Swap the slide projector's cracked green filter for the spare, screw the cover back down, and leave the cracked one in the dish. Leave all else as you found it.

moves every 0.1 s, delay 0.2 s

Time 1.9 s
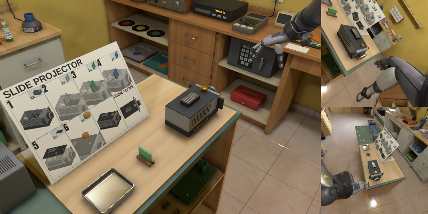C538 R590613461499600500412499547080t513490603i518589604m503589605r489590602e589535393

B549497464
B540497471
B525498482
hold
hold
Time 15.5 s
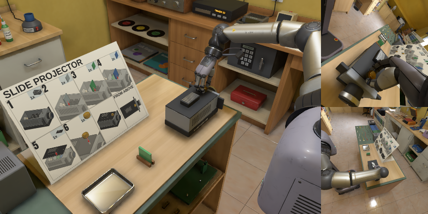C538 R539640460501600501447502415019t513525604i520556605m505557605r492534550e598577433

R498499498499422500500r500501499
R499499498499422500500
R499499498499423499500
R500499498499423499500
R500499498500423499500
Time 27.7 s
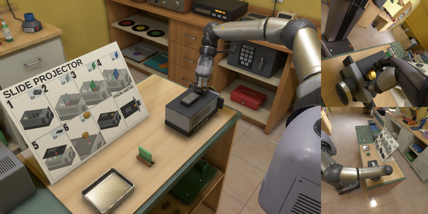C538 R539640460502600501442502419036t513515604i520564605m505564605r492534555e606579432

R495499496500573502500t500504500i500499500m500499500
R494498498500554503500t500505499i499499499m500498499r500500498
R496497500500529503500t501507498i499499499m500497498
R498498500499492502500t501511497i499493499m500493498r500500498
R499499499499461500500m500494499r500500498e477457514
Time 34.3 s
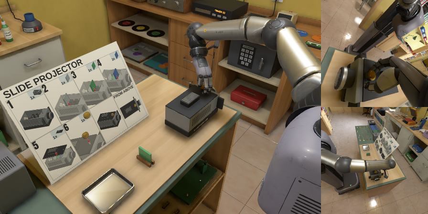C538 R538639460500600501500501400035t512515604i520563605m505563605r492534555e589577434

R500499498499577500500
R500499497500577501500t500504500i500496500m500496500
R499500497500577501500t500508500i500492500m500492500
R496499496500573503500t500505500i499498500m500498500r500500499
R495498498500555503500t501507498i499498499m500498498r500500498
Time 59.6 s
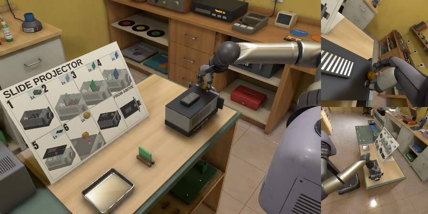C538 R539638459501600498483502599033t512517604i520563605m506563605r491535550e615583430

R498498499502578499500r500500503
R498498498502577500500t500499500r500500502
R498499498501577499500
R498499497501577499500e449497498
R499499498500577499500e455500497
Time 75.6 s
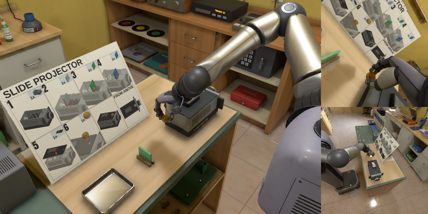C538 R502646417500600500424500565019t513524604i520554605m505557606r492537547e581566430

R500543498t500503499i500499500m500498499
R501531498t500499500i500501500m500501500
R501518499t500498500i500502500m500502500
Rt500497500i500503500m500503500
Rt500496500i500504500m500504500
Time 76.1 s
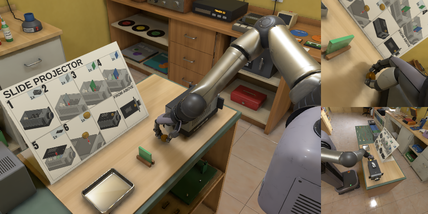C538 R501663417500600500424500565022t513522604i520555605m505558606r492537547e574575432

Rt500490500i500510500m500509500r500498503
Ri500509500r500497505
Ri500507500r500498506
Rr500499505
R500495499
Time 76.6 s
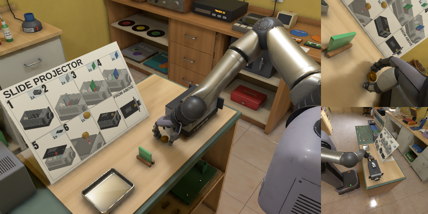C538 R501664417500600500424500565042t513512604i520566605m505568606r492534552e574576432

R500486499r500500502
R500472499
R500456499m500500499
R500444500e522473495
R502435501e529472494
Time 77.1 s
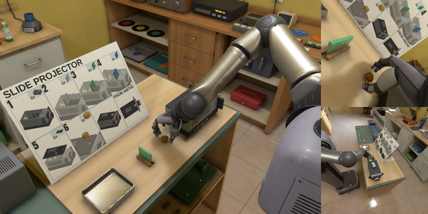C538 R501657417500600500424500565043t513511604i520567605m505568606r492534555e576572431

R508436507t500499500i500501500m500501500e536477494
R518445519e549488497
R530459532e559504499
R538475543500501500500e566521501
R544487548
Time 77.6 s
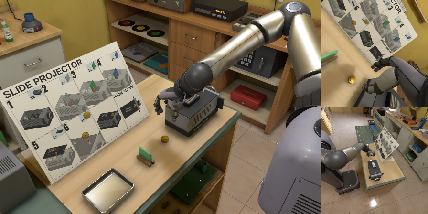C538 R506635422500600500424500565045t513511604i520568605m505569605r492534555e591565430

R545496550
R543502546
R535508537
R525510527
R514508515
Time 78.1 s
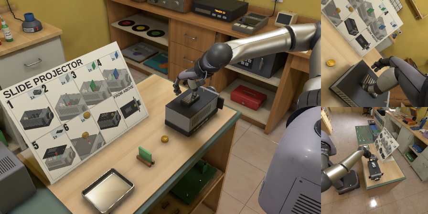C538 R522633441499600500424500565045t513511604i520568605m505569605r492534555e616581429

hold
hold
hold
hold
R499505500i500499500m500499500
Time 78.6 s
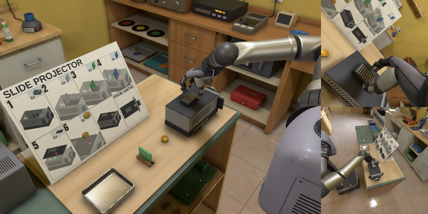C538 R526635444500600500424500565045t513511604i520568605m505569605r492534555e619586428

R499510499t500505500i500496500m500496500
R499514499t500511500i500489500m500488500
R500515499t500506500i500497500m500498500
R500511499t500501500m501500500
Rt501508499i499496500m500496499r500500499
Rt501517496i499490498m500489497r500500498
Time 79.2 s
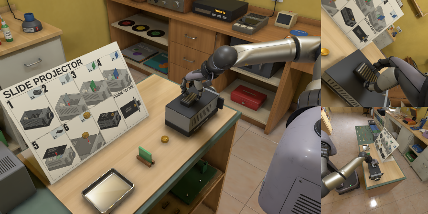C538 R526639445500600500424500565036t513515605i520564605m505564605r492534555e619586428

Rt502525493i499486497m499486496r500500497
hold
Rt502525493i498486497r500500498
Rm500487496r500500498
Rr500500498
R500500499
R500494499r500500498
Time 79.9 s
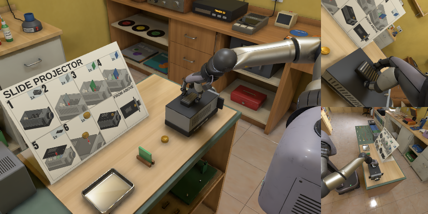C538 R526640445500600500424500565032t512517604i519562605m505562605r492534550e619586428

R499488499
R498480501
R495474504i499487497r500501498
R485473518
R473477533
R462484547
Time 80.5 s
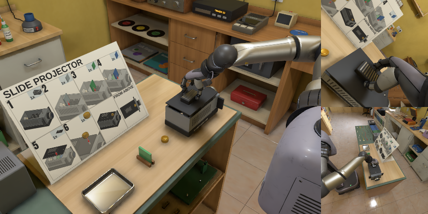C538 R525634445500600500424500565032t512517604i520562605m505562605r492534548e618584429

R455490554t503525492r500501500
R452495558
R452499558501499501500
R456514551
R464531542
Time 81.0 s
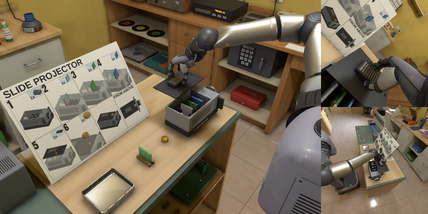C538 R511630464501600499424501565032t513517604i520562605m505562605r492536547e597569431

R476551527
R487563515
R496565505
R500559501t501519495i499490498m499490497
R501546499t500507499i500497499m500497499
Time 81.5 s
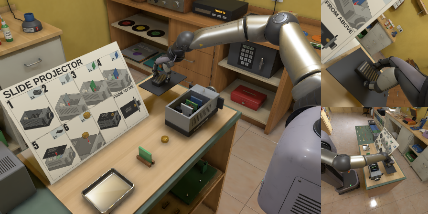C538 R499645477500600499424500565032t513517604i520562605m505562605r492536547e580576433

R501533499t500499500i500501500m500501500
R501519498t500498500i500502500m500502500
Rt500497500i500503500m500503500
Rt500497500i500504500m500504500
Rt500494500i500506500m500506500r500499504
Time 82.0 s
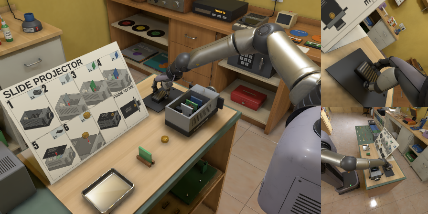C538 R499661478500600500424500565037t513514604i520564605m505564605r492536547e576581434

Ri500504500m500504500r500498505
R500499499t500497500r500498505
Rr500499504
Rr500500503
R500497499
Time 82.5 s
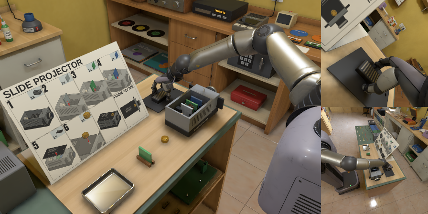C538 R499661478500600500424500565048t513509605i520570605m505569605r492533553e576581434

R500488499
R500476499t500504500i500496500m500496500r500500501
R500459499t500512500i500488500m500488500
R501446497500502500500t500512500i500488500m500488500
R505443493501508500500t500511500i500488500m500488500
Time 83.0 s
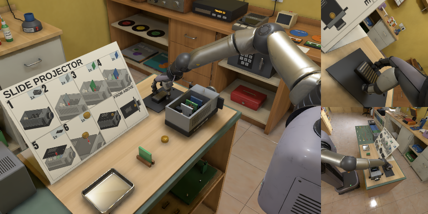C538 R499658478500600500424500565044t513510605i520567605m505567605r492534555e578579433

R510448488501515500500t500510500i500495500m500495500
R513461483502521499500t500503500i500495500m500495500
R515473481502524499500t500504500
R515483480502526500500t500503499m500497499
R515489481502526500500t501512496i499494498m500494497r500500498e506486495
